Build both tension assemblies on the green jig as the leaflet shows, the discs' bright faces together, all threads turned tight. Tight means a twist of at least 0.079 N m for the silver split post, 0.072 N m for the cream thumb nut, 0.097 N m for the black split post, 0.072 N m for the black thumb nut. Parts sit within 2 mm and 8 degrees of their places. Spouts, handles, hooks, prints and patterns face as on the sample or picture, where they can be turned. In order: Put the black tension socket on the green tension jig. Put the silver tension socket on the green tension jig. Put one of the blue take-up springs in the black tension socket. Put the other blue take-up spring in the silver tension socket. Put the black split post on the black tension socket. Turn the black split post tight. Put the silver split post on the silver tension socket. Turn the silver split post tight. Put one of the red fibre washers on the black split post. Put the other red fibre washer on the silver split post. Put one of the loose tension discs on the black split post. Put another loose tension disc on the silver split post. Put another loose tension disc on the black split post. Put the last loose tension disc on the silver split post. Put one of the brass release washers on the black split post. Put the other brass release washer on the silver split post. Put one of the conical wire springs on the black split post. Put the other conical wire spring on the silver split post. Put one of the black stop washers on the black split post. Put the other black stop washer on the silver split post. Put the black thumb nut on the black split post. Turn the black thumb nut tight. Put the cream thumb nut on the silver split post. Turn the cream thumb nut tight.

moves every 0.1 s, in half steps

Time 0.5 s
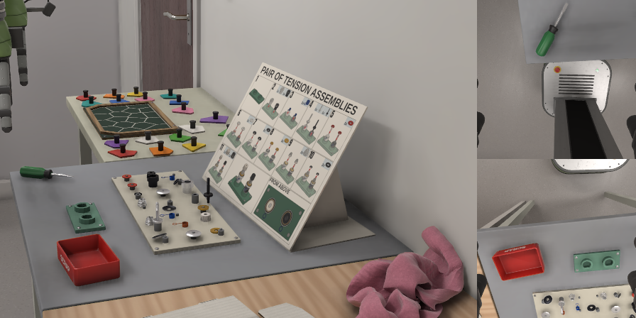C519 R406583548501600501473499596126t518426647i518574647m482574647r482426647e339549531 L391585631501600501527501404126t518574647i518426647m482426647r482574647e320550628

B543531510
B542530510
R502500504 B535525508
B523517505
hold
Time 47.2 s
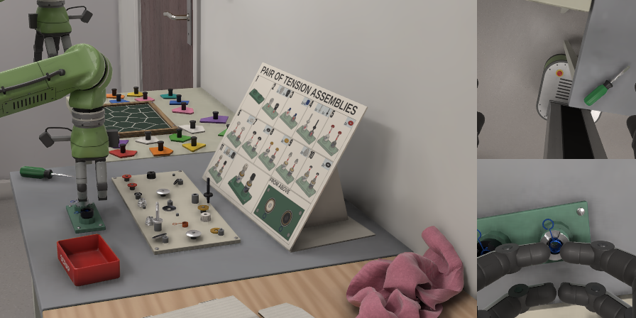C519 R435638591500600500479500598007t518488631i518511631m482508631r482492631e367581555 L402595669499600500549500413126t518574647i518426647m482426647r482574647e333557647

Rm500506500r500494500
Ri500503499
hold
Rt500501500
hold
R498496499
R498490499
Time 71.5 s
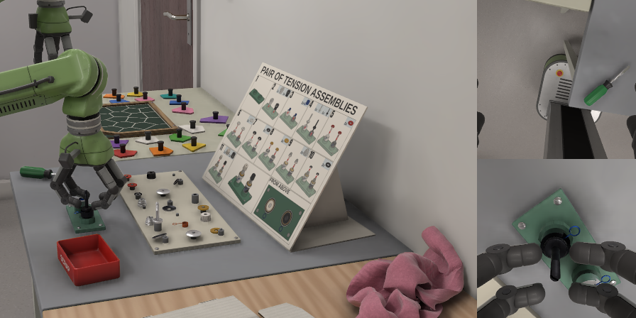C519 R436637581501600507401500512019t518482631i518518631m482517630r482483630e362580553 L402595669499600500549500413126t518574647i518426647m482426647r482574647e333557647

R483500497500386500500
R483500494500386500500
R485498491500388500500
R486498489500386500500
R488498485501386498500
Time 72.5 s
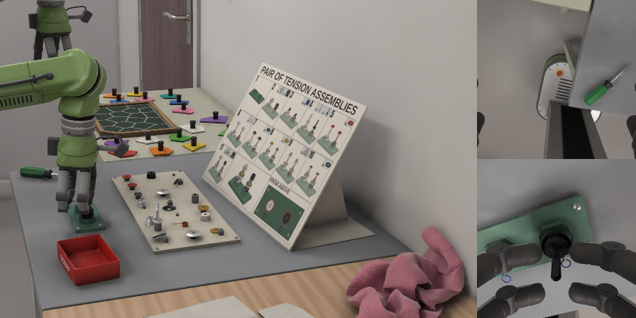C519 R431637576493600500505501400019t518482631i518518631m482517630r482483630e362574552 L402595669500600500549500413126t518574647i518426647m482426647r482574647e333557647

hold
R500498500
hold
Rt500503500i500497500m500498500r500502500
Rt500505500i500495500m500495500r500505500
R497500501500502500500t500505500i500495500
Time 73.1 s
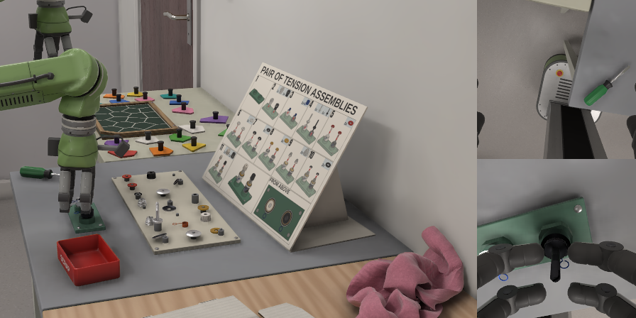C519 R431637576493600500511501401015t518485631i518516631m482516630r482484630e362574553 L402595669500600500549500413126t518574647i518426647m482426647r482574647e333557647

Rt500504500i500495500m500495500r500505500
R497500501500502500500t500498500i500499500m500495500r500505500
R497500501500504500500m500495500r500505500
R497500501500506500500i500500499m500495500r500505500
R497500501500508500500m500495500r500505500
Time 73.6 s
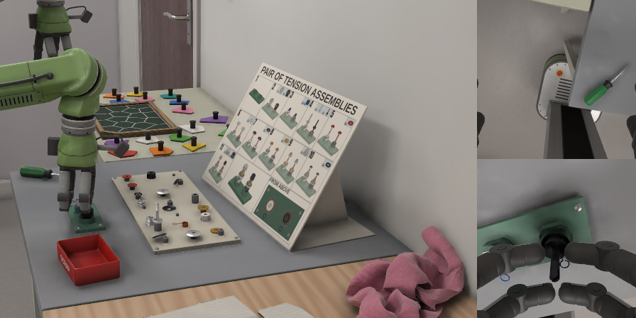C519 R431637576493600500508500400014t518484631i518514631m482509630r482491630e362574552 L402595668500600500549500413126t518574647i518426647m482426647r482574647e333557647

R499500502500510500500t500501500i500499500m500499500r500501500
R499498502500518500500t500505499i500494498m500497498r500503498
R500498504500530500500t500505498i500493497m500496497r500504497
R499500509500556500500t500505498i500492497m500495497r500505497
R502500513500582500500t500506497i500491496m500494497r500506497
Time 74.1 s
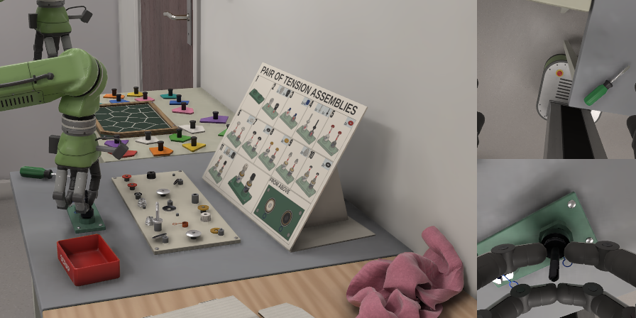C519 R431637577493600502482500402012t518486631i518514631m482506630r482494630e362575553 L402595668500600500549500413126t518574647i518426647m482426647r482574647e333557647

R506500513500600500500i500490496m500493497r500507497
R508500514500608500500t500507496i500489494m500493496r500507496
R510500511500612500500i500488494m500492496r500508496
R513500510500612500500
R515500507500612500500t500508496i500487493m500491495r500509495
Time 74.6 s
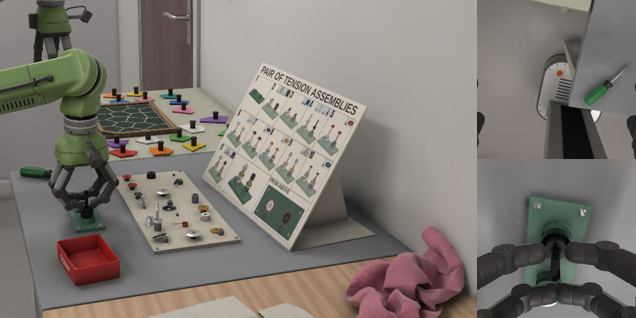C519 R434637581497600506409500458012t518486631i518514631m482506630r482494630e362579553 L402595669500600500549500413126t518574647i518426647m482426647r482574647e333557647

R515500502500614500500
R516500500500614500500
R515500498500612500500
R513500494500612500500
R512500491500612500500
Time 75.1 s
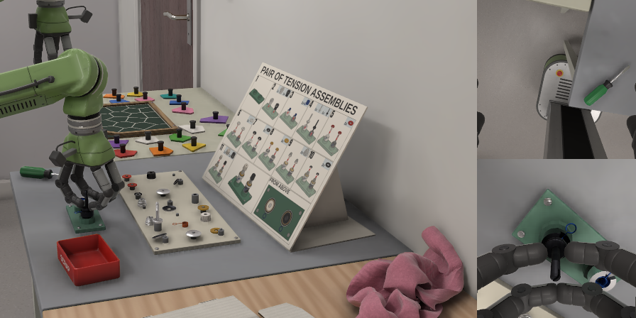C519 R438637580504600505417500555012t518486631i518514631m482506630r482494630e363582553 L402595668500600500549500413126t518574647i518426647m482426647r482574647e333557647

R510500487500612500500
R508500486501612498500
R505500484501614498500
R502500482500614500500
R499500483500614500500
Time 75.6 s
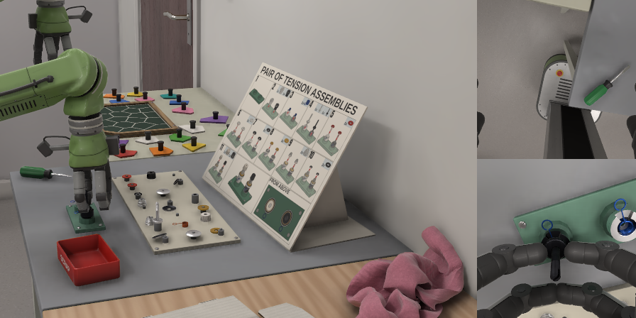C519 R440637577507600500493500600012t518486631i518514631m482506630r482494630e363584553 L402595668500600500549500413126t518574647i518426647m482426647r482574647e333557647

R496500483500612500500
R492500486500612500500
R489500487500614500500
R486500489500612500500
R485500491500612500500
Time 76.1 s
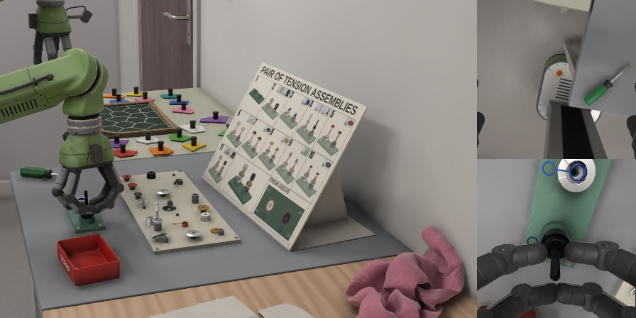C519 R438637573503600494587500550012t518486631i518514632m482506630r482494630e363585553 L402595668500600500549500413126t518574647i518426647m482426647r482574647e333557647

R484500495500606500500
R485500498500596500500
R488500500500570500500
R493500500500546500500
R496500500500522500500
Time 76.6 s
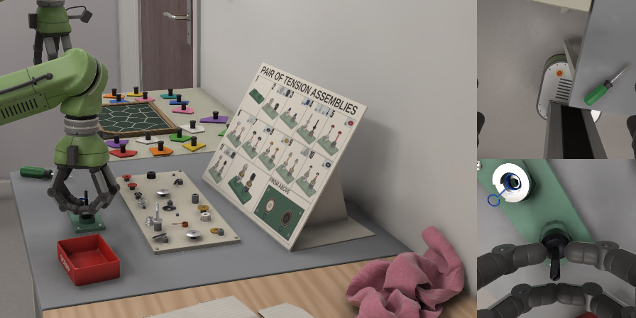C519 R435637572498600493598500479012t518486631i518514631m482506630r482494630e363586553 L402595669500600500549500413126t518574647i518426647m482426647r482574647e333557647

hold
hold
R498500499500498500500t500506497i500490495m500493496r500507496
R500500500500494500500t500502499i500496498m500498499r500502499
R501500498500484500500t500499500i500501500m500501500r500499500
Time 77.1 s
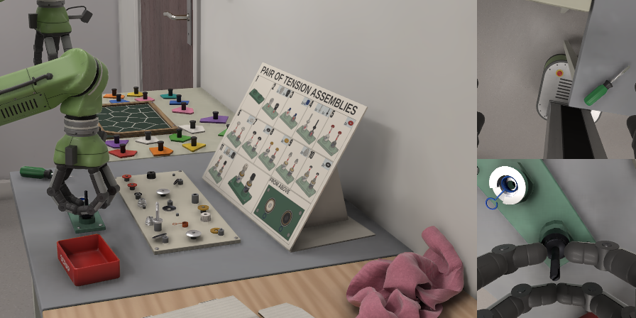C519 R435637572498600493597500477012t518486631i518514632m482506630r482494630e363586553 L402595669500600500549500413126t518574647i518426647m482426647r482574647e333557647

R503500499500468500500t500498500
R507500500500442500500t500497500i500503500m500502500r500498500
R512500500501418498500t500497500i500503500m500502500r500498500
R512500503501400498500t500495500i500506500m500508500r500492500
R512500507500392500500t500498499i500503499m500509500r500491500
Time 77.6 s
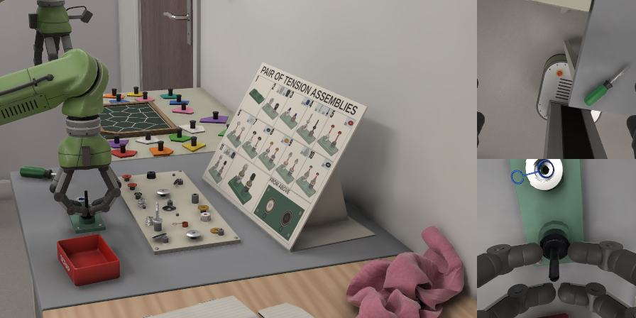C519 R437637572502600494594500535020t518482631i518517631m482510630r482490630e363585553 L402595669499600500549500413126t518574647i518426647m482426647r482574647e333557647

R513498510498386499500t500500499i500500499m500508500
R510498511498386499500
R506498513500388500500t500502500
R504498517500388500500
R501498517501386498500
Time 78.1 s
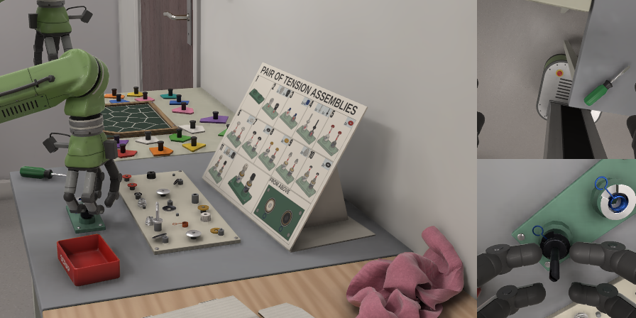C519 R440637576507600498519501598019t518482631i518518631m482517630r482483630e363584553 L402595669499600500549500413126t518574647i518426647m482426647r482574647e333557647

R497500517500386500500
R493500515500386500500
R490498513500386500500
R488498512500388500500
R485500509500388500500
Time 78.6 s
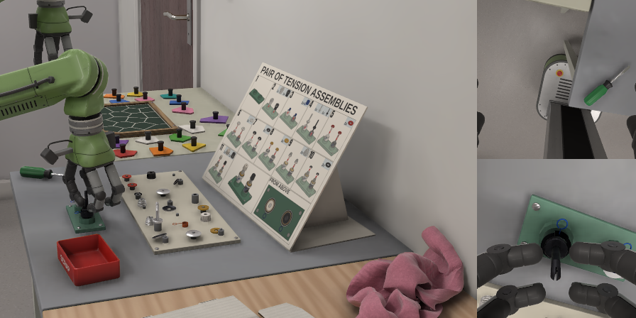C519 R439637580505600505426501567019t518483631i518518631m482517630r482483630e363583553 L402595669499600500549500413126t518574647i518426647m482426647r482574647e333557647

R483500508500386500500
R481498505500386500500
R481498500500386500500
R483500497500386500500
R484500492500388500500
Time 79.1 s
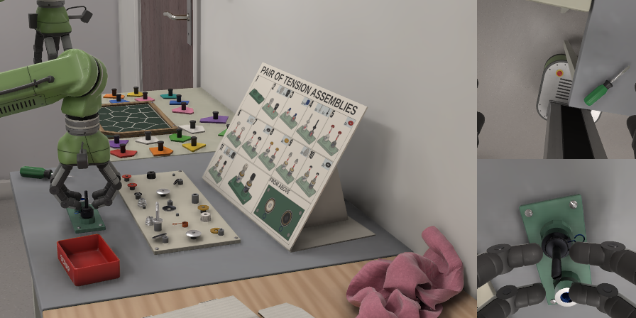C519 R434637581498600506404500471019t518483631i518518631m482517630r482483630e362580553 L402595669499600500549500413126t518574647i518426647m482426647r482574647e333557647

R485498491500386500500
R487498487500386500500
R488498485500388500500
R491500485500394500500
R495500485500402500500
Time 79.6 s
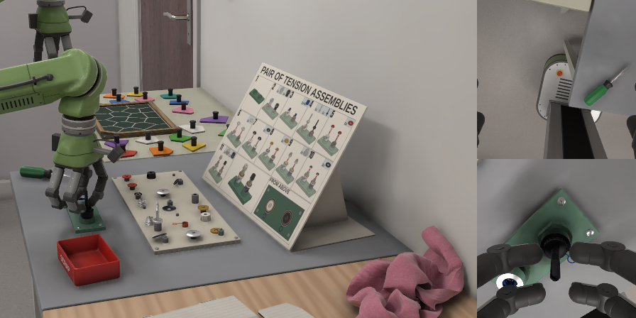C519 R431637578494600502472500404019t518483631i518518631m482517630r482483630e362577552 L402595669499600500549500413126t518574647i518426647m482426647r482574647e333557647

R497500489500426500500
R500498493500454500500
R498498496500478500500
R498498499
hold
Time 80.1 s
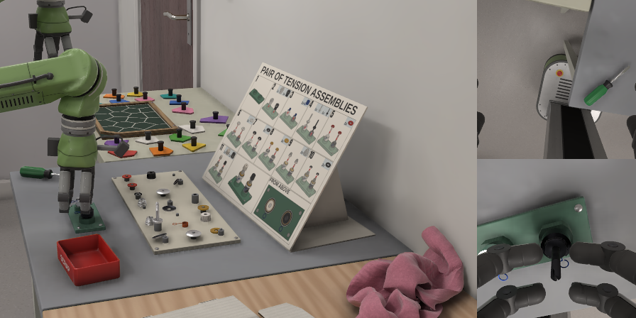C519 R431637576493600499511500401019t518483631i518518631m482517630r482483630e362576552 L402595669500600500549500413126t518574647i518426647m482426647r482574647e333557647

hold
Rt500505500i500495500m500495500r500505500
R498500499500502500500
R498500499500504500500i500495500m500495500r500505500
Rt500499500i500499500m500495500r500505500
R498500499500504500500m500495500r500505500
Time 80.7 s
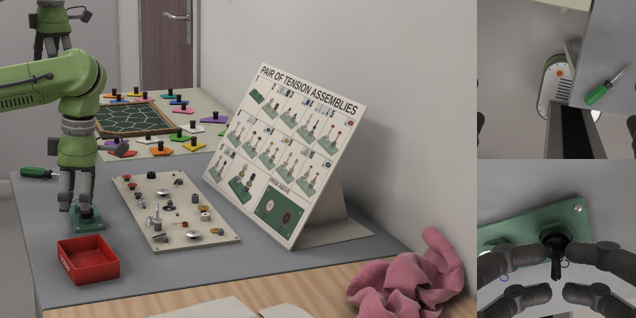C519 R431637576493600499509500400012t518486631i518514631m482512630r482488630e362576553 L402595669500600500549500413126t518574647i518426647m482426647r482574647e333557647

R498500499500504500500m500495500r500505500
R499500502500506500500m500495500r500505500
R499498502500510500500m500495500r500505500
R498498503500518500500t500503499i500496498m500497498r500503498e498490499 Le500502500
R500500504501532498500t500506498i500493497m500495497r500505497
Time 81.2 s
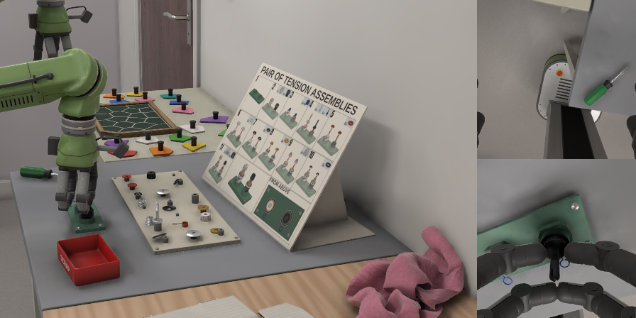C519 R431637577493600500498500400012t518485631i518514631m482507631r482494631e362575553 L402595668499600500549500413126t518574647i518426647m482426647r482574647e333558647

R499500509501556498500i500492497m500494496r500506496
R501500510500580500500t500506497i500490496m500494496r500506496
R504500512500598500500t500507497i500489495m500493496r500507496
R508500514502606501500t500507496i500489494m500492495r500508495
R510502511502610501500t500508495i500488493
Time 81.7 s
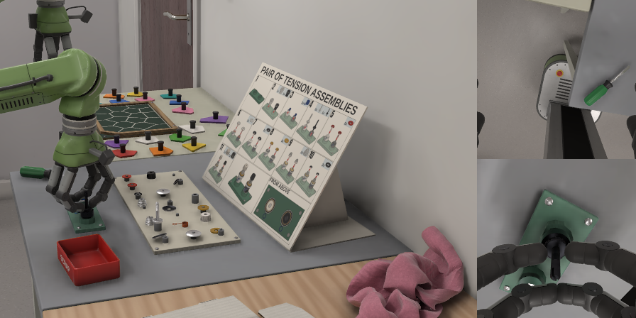C519 R432637580495600505434500425012t518486631i518514631m482506630r482494630e362577552 L402595669500600500549500413126t518574647i518426647m482426647r482574647e333558647

R513502510500612500500i500487493m500491494r500509494
R515502507500612500500
R514502504500612500500
R516502500502610501500
R515502498502610501500
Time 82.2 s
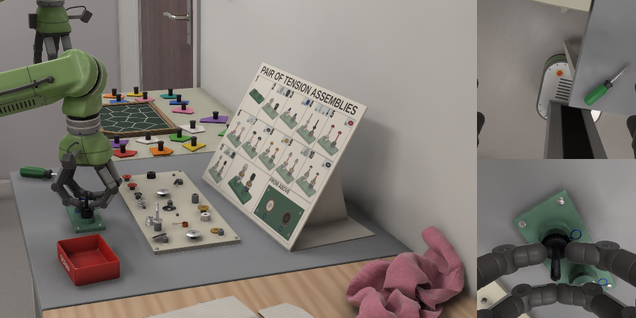C519 R437637581502600507403500525012t518486631i518514631m482506630r482494630e362581553 L402595668500600500549500413126t518574647i518426647m482426647r482574647e333558647

R513502494500604500500
R511502493500594500500
R509502494500570500500
R503502495500544500500
R500502496500522500500
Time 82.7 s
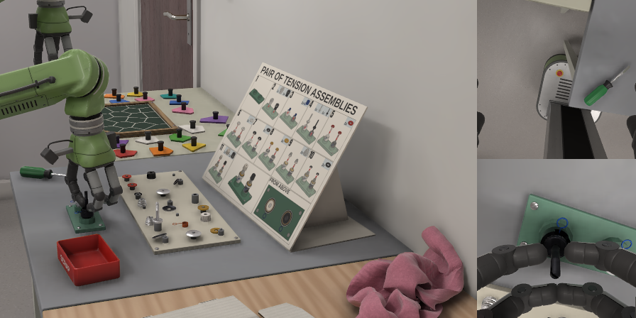C519 R439637580506600504437500578012t518486631i518514631m482506630r482494630e363582553 L402595669500600500549500413126t518574647i518426647m482426647r482574647e333558647

hold
hold
hold
R497502498500502500500t501510494i500485491m500489493r500511493
R497502498500508500500t501514491i500479486m500483488r500517488
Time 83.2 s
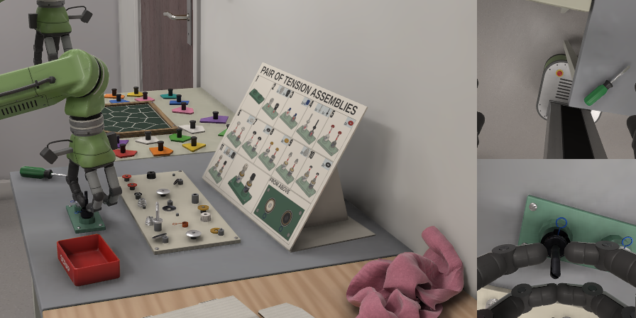C519 R439637580506600504440500580012t518486631i518514631m482506630r482494630e363582553 L402595669500600500549500413126t518574647i518426647m482426647r482574647e333558647

R498502496500514500500t500515490i500477484m500481486r500519486
R498502496500518500500
R499502494500522500500
R500502496500526500500
R500502496500530500500
